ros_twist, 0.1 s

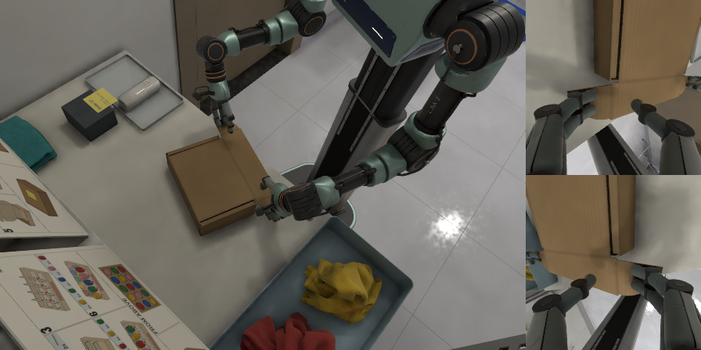R 372 -141 108, 1 51 -86, -2 -86 -51, 48, tips 0 -33 146, 12 32 147, -12 32 146. L 378 142 107, -2 -51 -86, -2 -86 51, 49, tips 0 34 146, 12 -32 147, -12 -32 146. Base. Camera 738 513 1080, -34 -39 -86, -87 48 12

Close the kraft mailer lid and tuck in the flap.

right_twist: {linear: {x: 0.004, y: -0.011, z: -0.050}, angular: {x: 0.17, y: -0.04, z: 0.00}}
right_gripper: {position: 0.048}
right_thumb: {thumb_x: 0.000, thumb_y: 0.000, thumb_z: 0.000}
right_index: {index_x: 0.000, index_y: 0.000, index_z: 0.000}
right_middle: {middle_x: 0.000, middle_y: 0.000, middle_z: 0.000}
left_twist: {linear: {x: 0.000, y: -0.001, z: -0.060}, angular: {x: -0.24, y: -0.01, z: -0.02}}
left_gripper: {position: 0.048}
left_thumb: {thumb_x: 0.000, thumb_y: 0.000, thumb_z: 0.000}
left_index: {index_x: 0.000, index_y: 0.000, index_z: 0.000}
left_middle: {middle_x: 0.000, middle_y: 0.000, middle_z: 0.000}
cmd_vel: {linear: {x: 0.000, y: 0.000}, angular: {z: 0.00}}
